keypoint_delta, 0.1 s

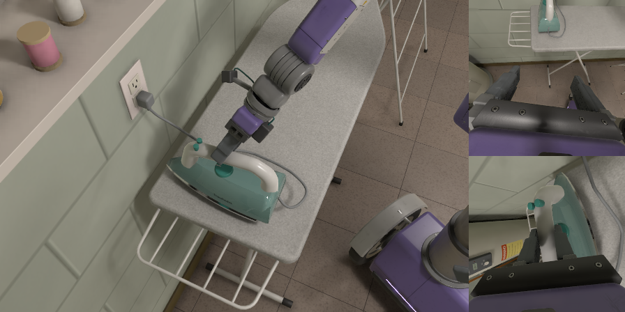R -40 732 518, -56 78 -26, 36 52 77, 29. L 362 654 271, -66 62 43, 60 9 80, 94. Camera 1766, -2 82 57, 100 2 0

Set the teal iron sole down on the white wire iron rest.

R491483451507512523486482478 L501500499500500500500500500
